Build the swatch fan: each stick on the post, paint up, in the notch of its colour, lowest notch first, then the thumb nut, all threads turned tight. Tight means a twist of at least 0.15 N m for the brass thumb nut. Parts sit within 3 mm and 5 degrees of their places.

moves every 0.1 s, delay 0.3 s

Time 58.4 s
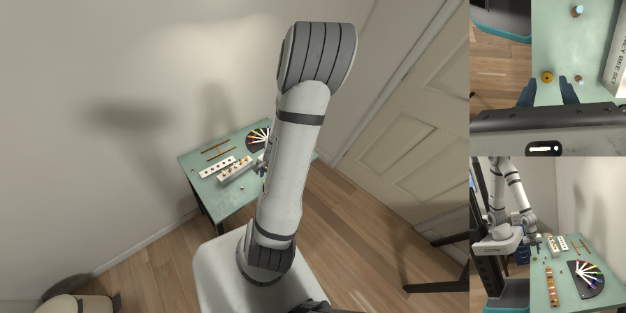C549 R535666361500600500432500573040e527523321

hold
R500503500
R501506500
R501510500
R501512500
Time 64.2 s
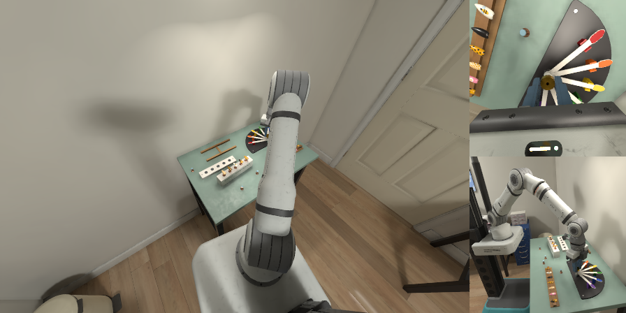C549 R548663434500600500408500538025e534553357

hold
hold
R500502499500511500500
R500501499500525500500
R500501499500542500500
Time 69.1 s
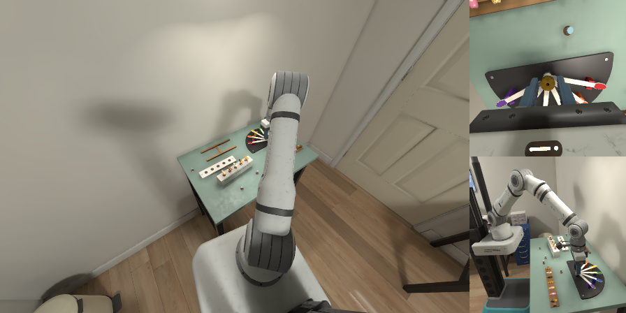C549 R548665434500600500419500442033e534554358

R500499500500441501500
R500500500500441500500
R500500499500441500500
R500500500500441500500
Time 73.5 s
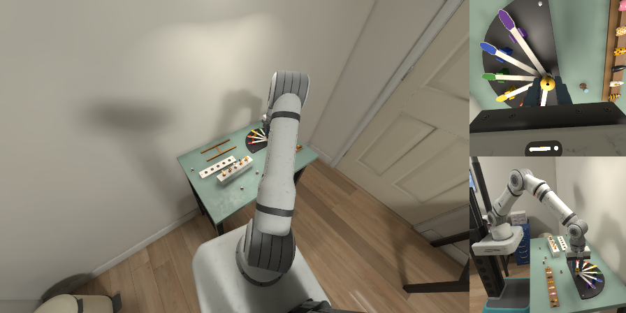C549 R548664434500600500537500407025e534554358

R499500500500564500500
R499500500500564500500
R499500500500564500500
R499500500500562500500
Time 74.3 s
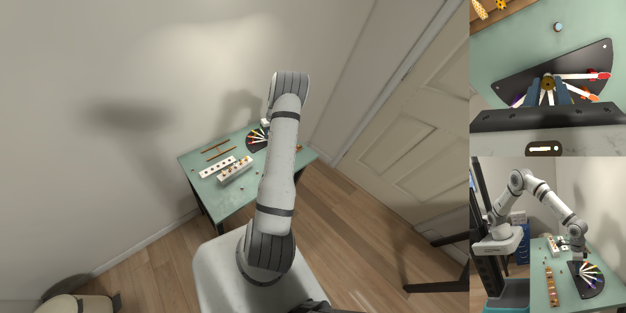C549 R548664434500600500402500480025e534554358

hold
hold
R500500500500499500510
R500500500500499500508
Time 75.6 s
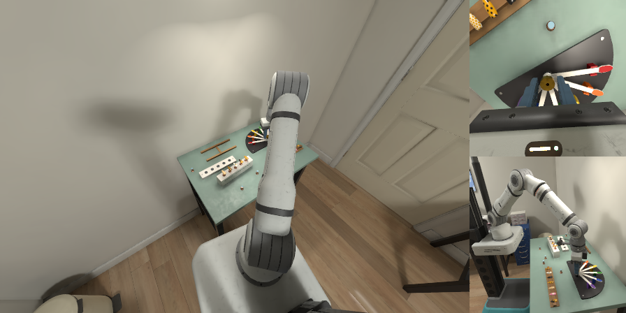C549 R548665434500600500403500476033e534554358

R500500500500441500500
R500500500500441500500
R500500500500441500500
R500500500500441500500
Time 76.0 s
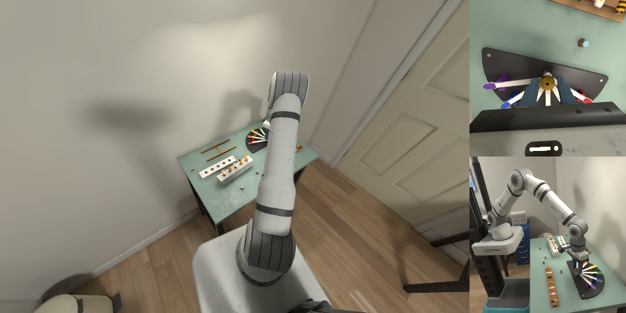C549 R548664434500600500457500410033e534554358

R500499500500442500500
R500499500500442500500
R500499500500441500500
R500500499499441500500
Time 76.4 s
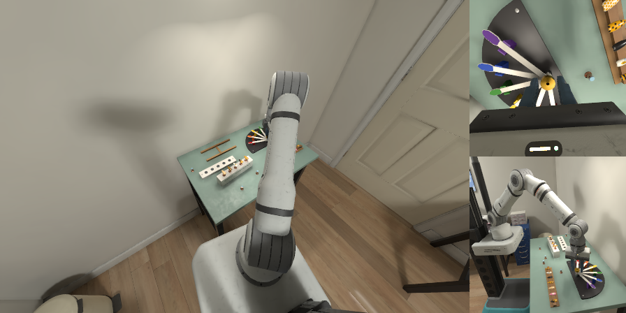C549 R548665434500600500526500404033e534554358

R500500499499441500500
R500500500500441500500
R500500500500441501500
R500500500500441500500
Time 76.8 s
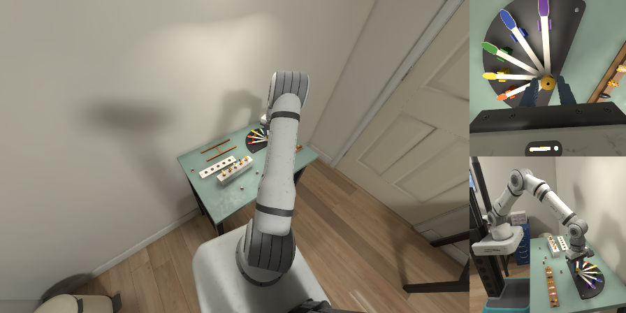C549 R548664434500600500588500453033e534554358

R500500500500441500500
R500500500500441500500
R500499500500442500500
R500500500500442500500
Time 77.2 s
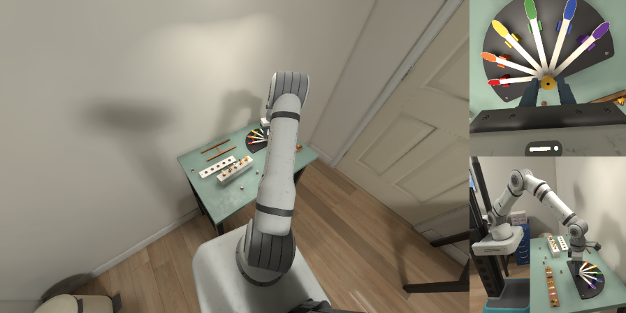C549 R548664434500600500595500531033e534554358

R500500500500441500500
R500500500500441500500
R500499500500441501500
R500499499500450501500
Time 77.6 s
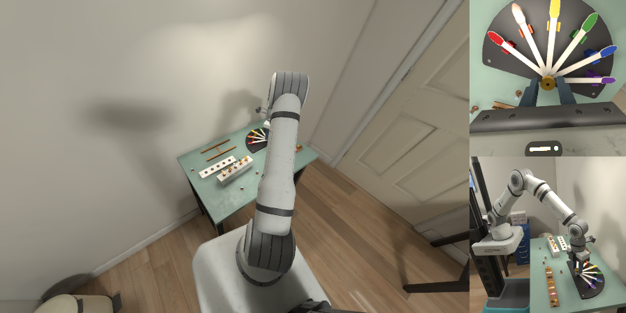C549 R548664434500600500543500590033e534554358

R501500499500465500500
R500500500500480500467
hold
R500500500
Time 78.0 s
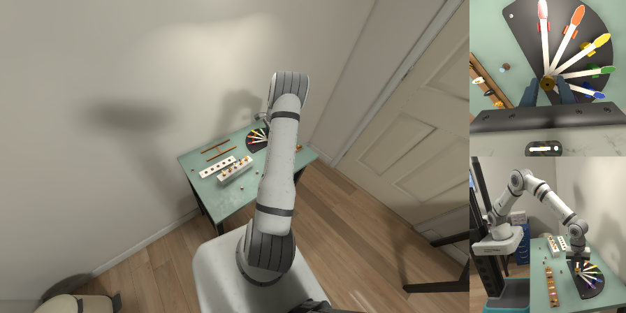C549 R548664434500600500461500592033e534554358

hold
hold
hold
R500500500501506500500
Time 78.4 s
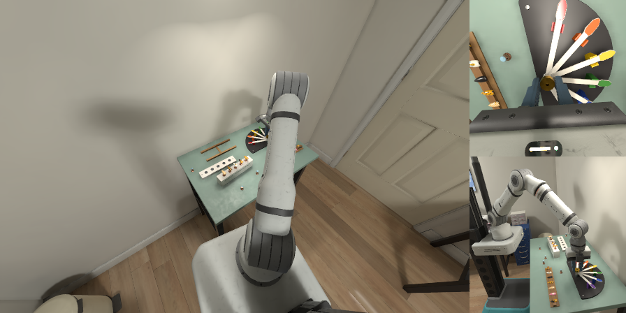C549 R548664434500600499451500587024e534554358

R500500500500517500500
R500500500500533500500
R500500500500549499500
R500500500500560499500
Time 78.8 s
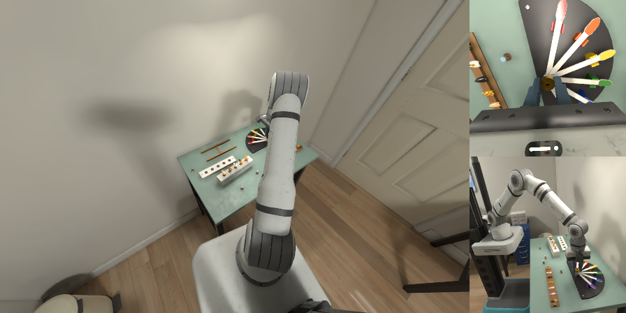C549 R548664434500600500453500588023e534554358

R500500500500564499500
R500500500500564500500
R500500500500564500500
R500500499500564500500
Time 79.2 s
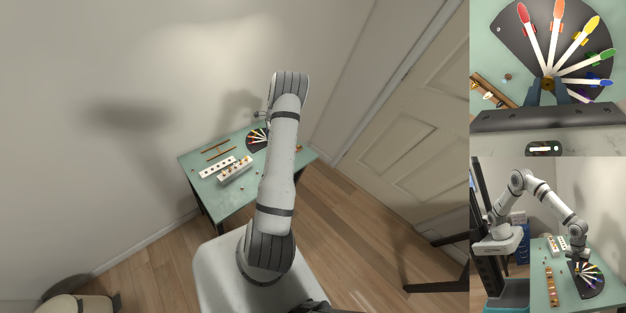C549 R548664434500600500511500599023e534554358

R500500499500564500500
R500500499500564500500
R500500499499564500500
R500500499499564500500
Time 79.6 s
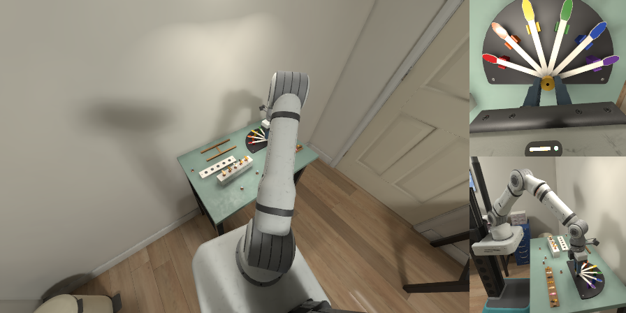C549 R548664434500600500590500545023e534554358

R499500499499564500500
R499500499499564500500
R499500499499564500500
R499500499499564500500
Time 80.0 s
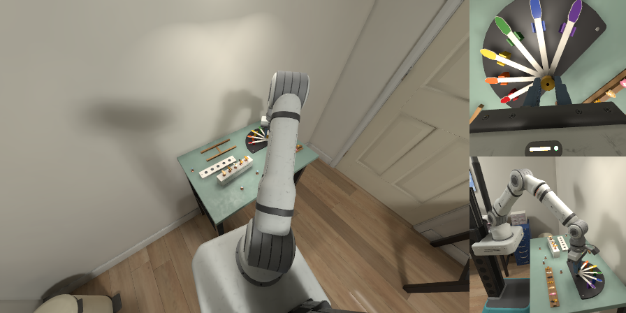C549 R548664434500600500595500469023e534554358

R499500499499564500500
R499500499499564500500
R499500500499564500500
R499500500499564500500
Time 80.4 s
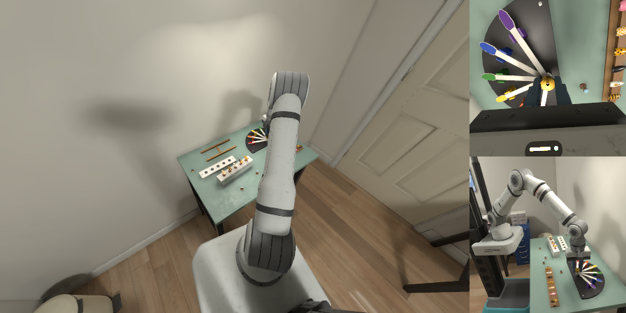C549 R548665434500600500537500407023e534554358

R499500500499564500500
R499500500500564500500
R499500500500564500500
R499500500500556500500
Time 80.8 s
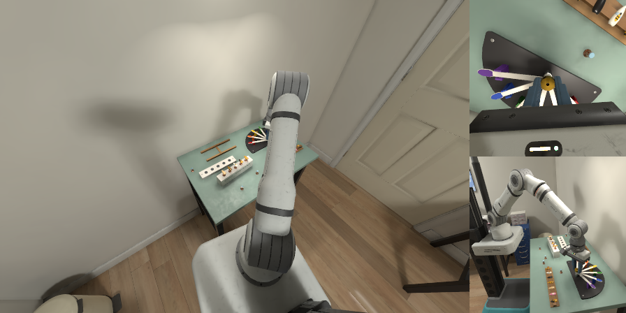C549 R548665434500600500452500412023e534554358

R499500500500541500500
R499500501500524500500
hold
hold
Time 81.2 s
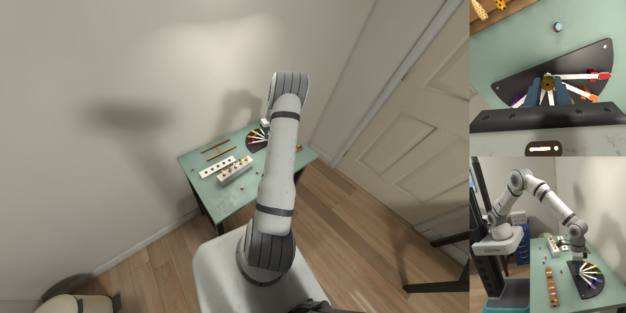C549 R548665434500600500401500486023e534554358

hold
R500500501500500500510
hold
hold
hold
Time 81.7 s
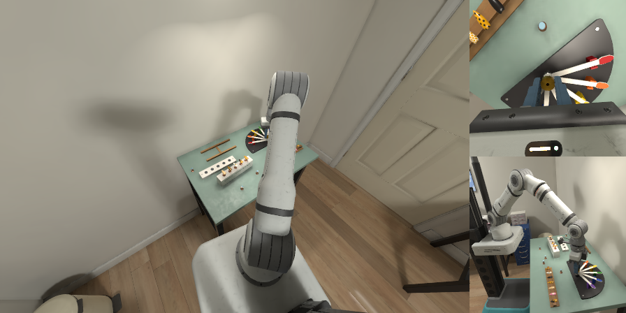C549 R548665434500600500400500500023e534554358

hold
R500500499
R500500499500493500500
R500500500500481500500
R500499500500465500500
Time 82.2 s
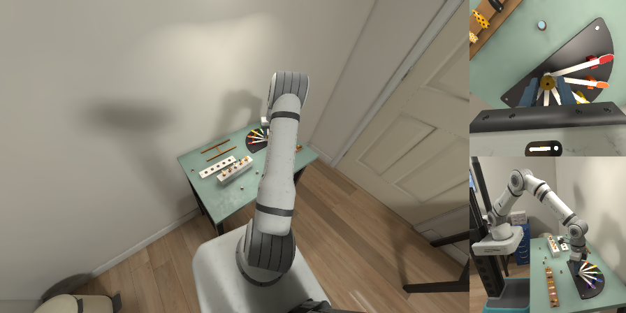C549 R548665434500600500400500500033e534554358

R500500500500451500500
R500499500500442500500
R500499500500439500500
R500499500500438501500
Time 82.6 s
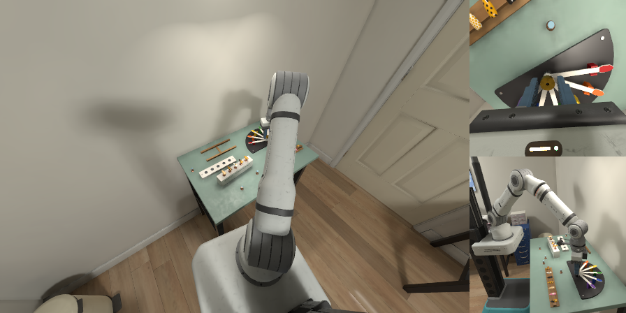C549 R548665434500600500405500468033e534554358

R500500500500438501500
R500500500500438500500
R500500500500438500500
R500500499500438500500
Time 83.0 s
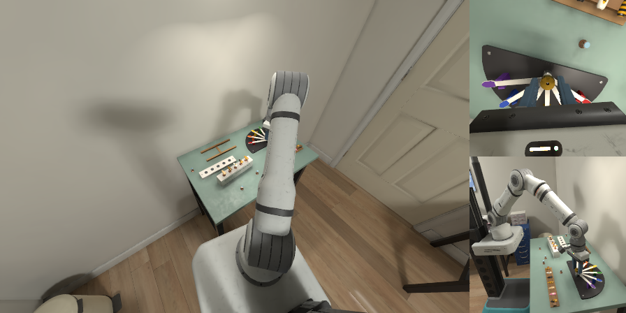C549 R548665434500600500451500413033e534554358

R500500500500438500500
R500500500500438500500
R500499500500438500500
R500500499500438500500
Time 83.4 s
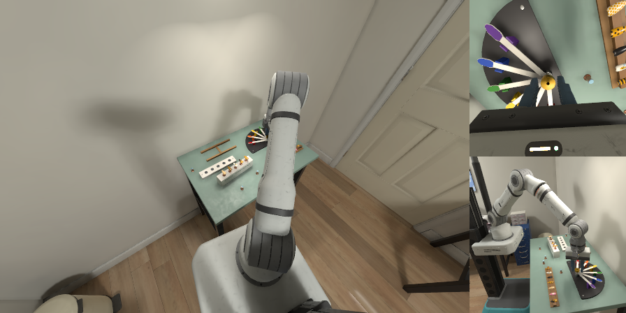C549 R548665434500600500534500406033e534554358

R500500500500438500500
R500500500500438500500
R500500500500438500500
R500499499500438500500
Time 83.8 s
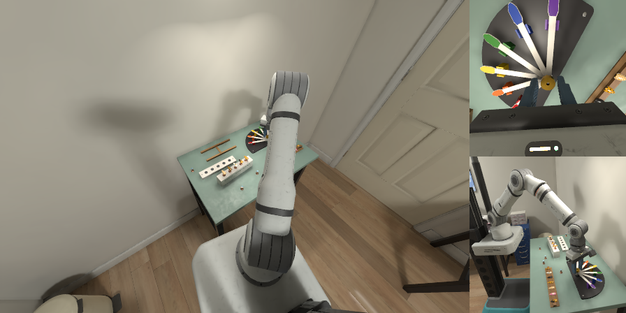C549 R548665434500600500597500474033e534554358

R500499500500438500500
R500500500500438500500
R500500500500438500500
R500500500500438500500
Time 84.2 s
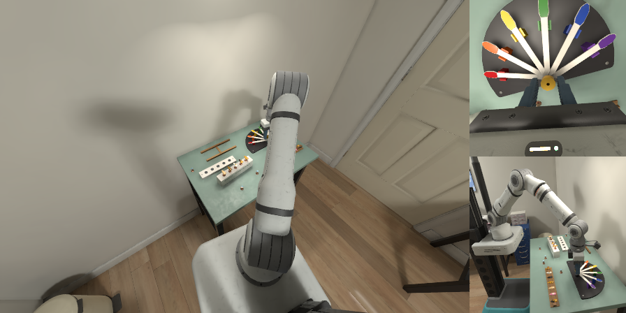C549 R548665434500600500588500547033e534554358

R500499500500438500500
R500500500500438500500
R500500500500438500500
R500500500500447500500
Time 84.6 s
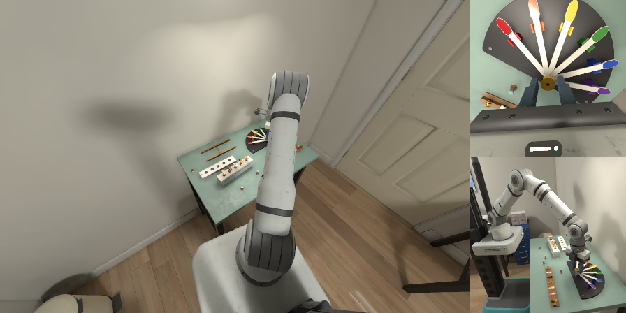C549 R548665434500600500512500599033e534554358

R500500500500463500500
R500499499500480500467
R500499499500492500500
hold
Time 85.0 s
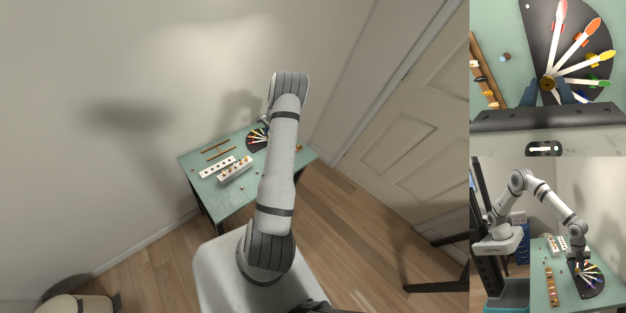C549 R548665434500600500444500583033e534554358

hold
hold
hold
R500500501500506500500
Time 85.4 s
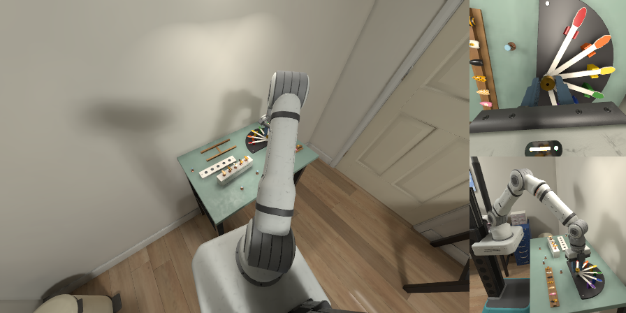C549 R548664434500600500430500571024e534554358

R500500501500517500500
R500500500500533500500
R500500500500548500500
R500500500500558500500
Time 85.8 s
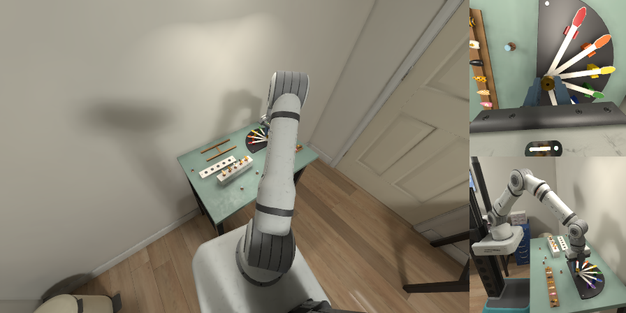C549 R548664434500600500432500573023e534554358

R500500500500561500500
R501500500500562500500
R501500500500562500500
R500501500500562500500
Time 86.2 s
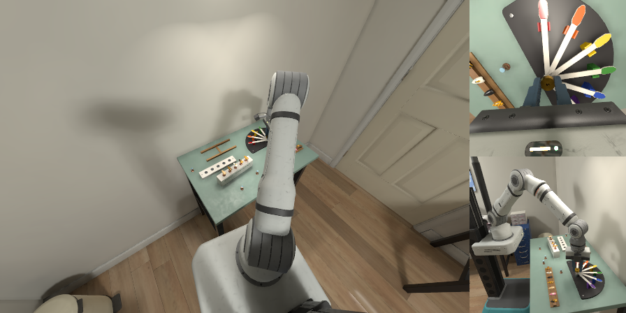C549 R548664434500600500484500599023e534554358

R500501499500562500500
R500501499500562500500
R500501499500562500500
R500501499500562500500
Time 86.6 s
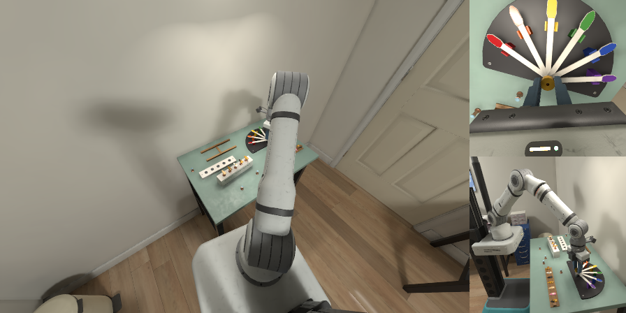C549 R548665434500600500564500577023e534554358

R500501499499562500500
R500501499499562500500
R499501499499562500500
R499501499499562500500
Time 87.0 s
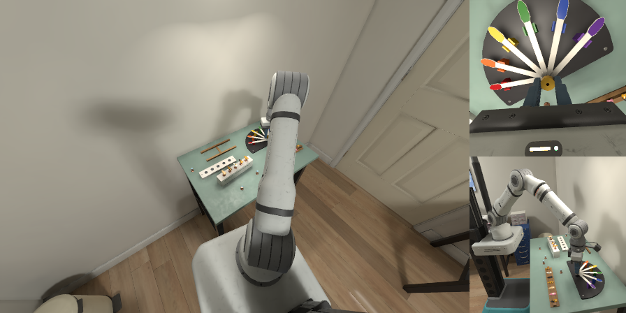C549 R548665434500600500600500502023e534554358

R499501499499562500500
R499501499499562500500
R499501499499562500500
R499501499499562500500
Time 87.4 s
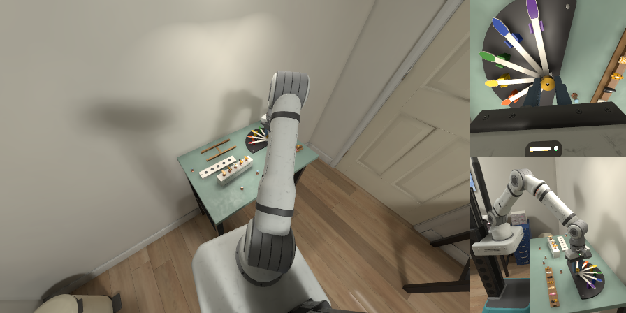C549 R548665434500600500559500419023e534554358

R498501500499561500500
R498501500499561500500
R499501500499562500500
R499501500500562500500
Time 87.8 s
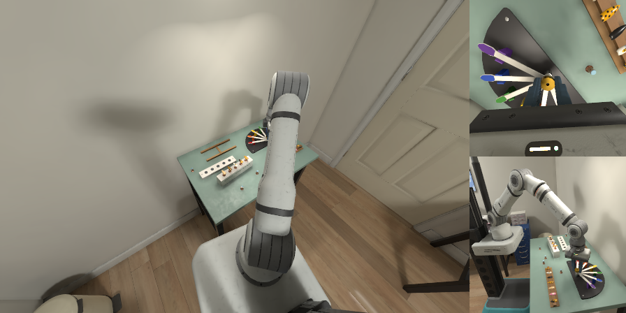C549 R548665434500600500488500401023e534554358

R499501500500562500500
R499501501500554500500
R499501501500540500500
R499501501500523500500
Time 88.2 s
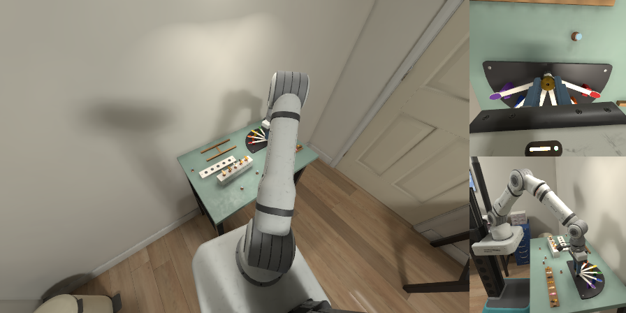C549 R548665434500600500418500443023e534554358

R499501501500510500500
hold
hold
R500501501500499500510
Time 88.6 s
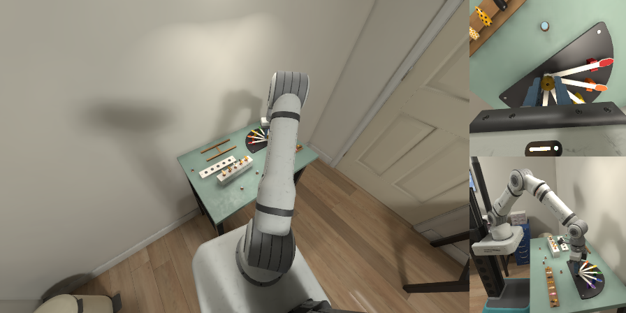C549 R548665434500600500400500498023e534554358

hold
hold
hold
R499500500500498500500
R499499500500487500500
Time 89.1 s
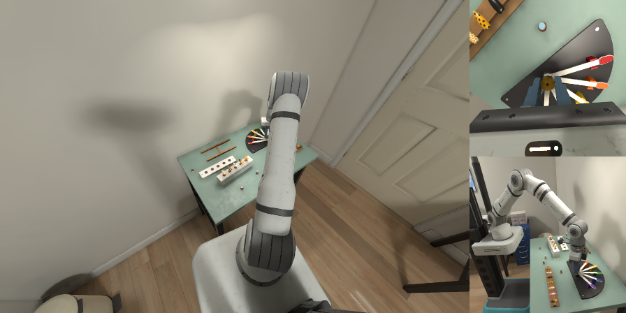C549 R548665434500600500400500500024e534554358

R500499500500474500500
R500499500500457500500
R500500499500445500500
R500500500500438500500
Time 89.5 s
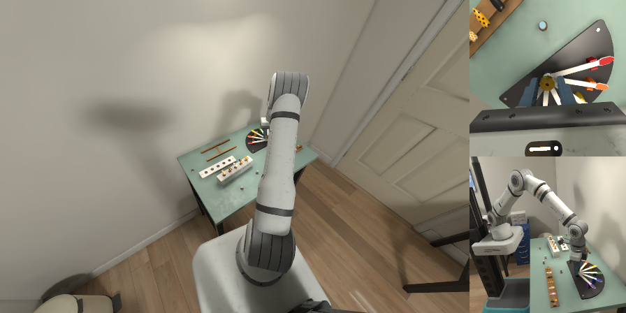C549 R548665434500600500400500494033e534555358

R500500500500437501500
R500499500500436501500
R500500500500436500500
R500500500500437500500
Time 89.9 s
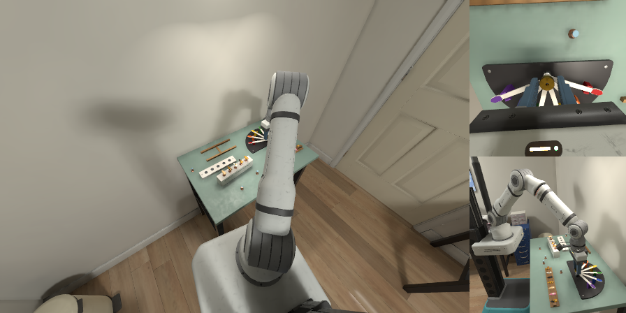C549 R548665434500600500435500424033e534554358

R500500500500437500500
R501499500500437500500
R501499499500436500500
R500500499500436500500
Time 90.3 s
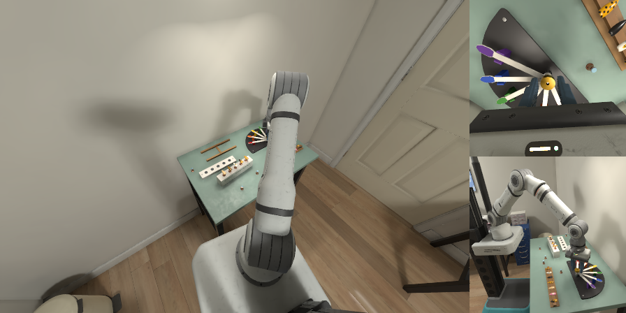C549 R548665434500600500517500401033e534555358

R500500500500437500500
R500500500500437500500
R500500500500436500500
R500500500500436500500
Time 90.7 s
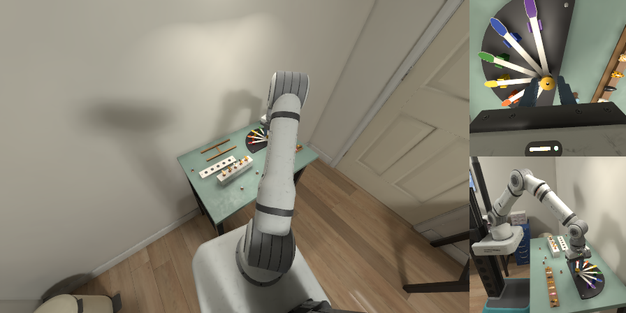C549 R548665434500600500581500441033e534554358

R500500500500437500500
R500500500500437500500
R500500500500437500500
R500499500500436500500
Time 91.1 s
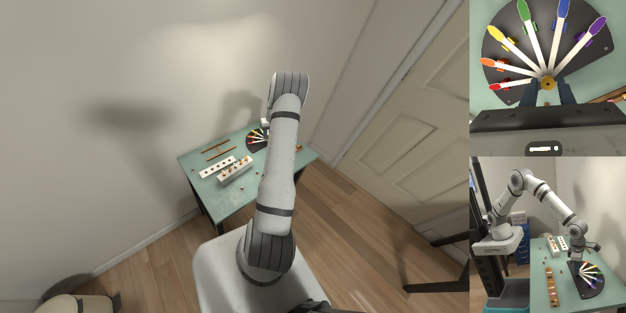C549 R548665434500600500597500524033e534554358

R500499500500439500500
R500499500500454500500
R500500500500472500467
R500500500500487500500
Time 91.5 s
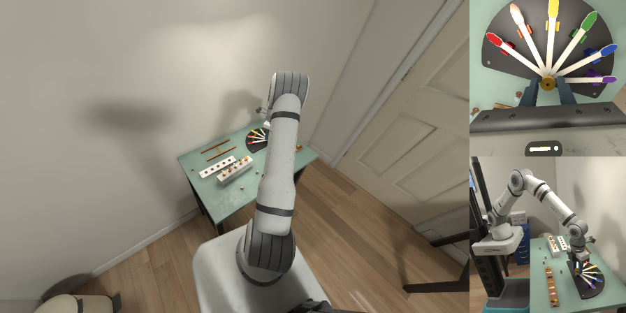C549 R548665434500600500544500590033e534554358

hold
hold
R500500500500502500500
R500500500500512500500
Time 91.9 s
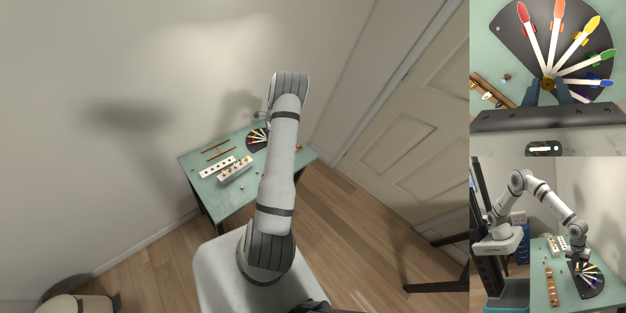C549 R548665434500600500499500600024e534554358

R500500500500525500500
R500500500500541500500
R500500500500554500500
R500500500500561500500
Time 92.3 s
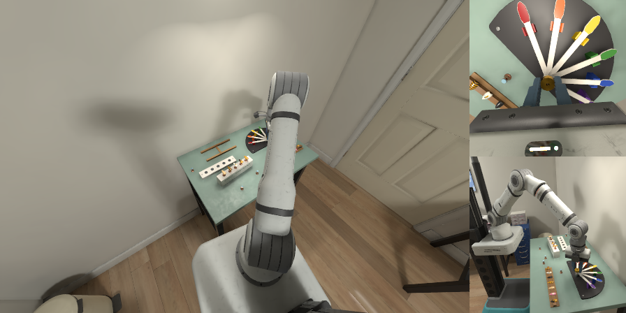C549 R548665434500600500508500600023e534554358

R500500500500562500500
R500500499500562500500
R500500499500562500500
R500500499499562500500
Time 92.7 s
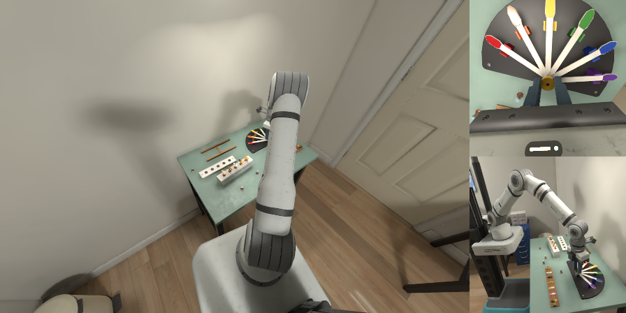C549 R548665434500600500565500576023e534554358

R500500499499562500500
R500500499499563500500
R499500499500563500500
R499500499500562500500
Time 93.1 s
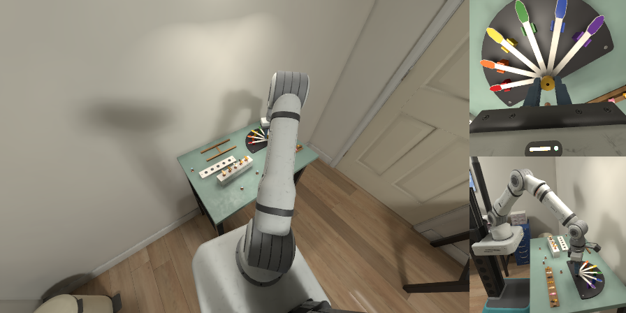C549 R548665434500600500600500500023e534554358

R499500499499562500500
R499500499499562500500
R499500500499563500500
R499500500500563500500
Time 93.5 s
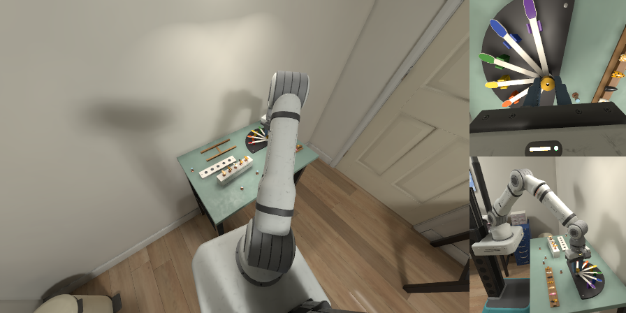C549 R548665434500600500565500424023e534554358

R499500500500560500500
R499500500500548500500
R499500500500533500500
R499500500500517500500
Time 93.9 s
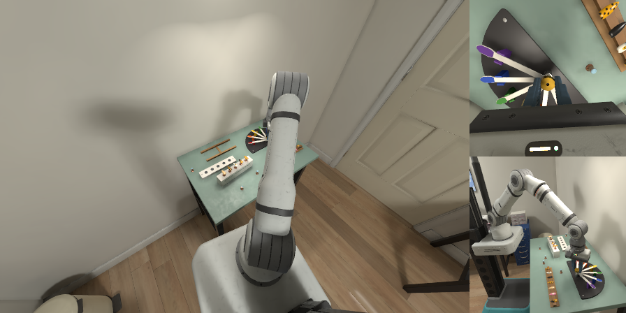C549 R548665434500600500486500401023e534554358

hold
hold
R499500500500501500517
hold
